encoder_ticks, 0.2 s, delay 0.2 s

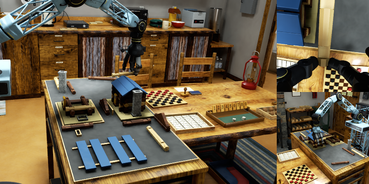R joints 6 52 28 72 -25 63 -69, 872 129 1040, 0 -2 -100, -6 100 -2, 17, tips 0 -21 175, 30 95 176, 0 20 177, -30 98 175. Torso joints 578. Camera 226 -1469 1564, 37 86 -36, 93 -37 7
2115,2636,2362,2865,1758,2762,1261,17,0,-21,175,30,95,176,0,20,177,-30,98,175,578

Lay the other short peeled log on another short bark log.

2172,2507,2383,3053,1795,2712,1275,2,0,1,165,30,94,176,0,-16,159,-30,95,177,578
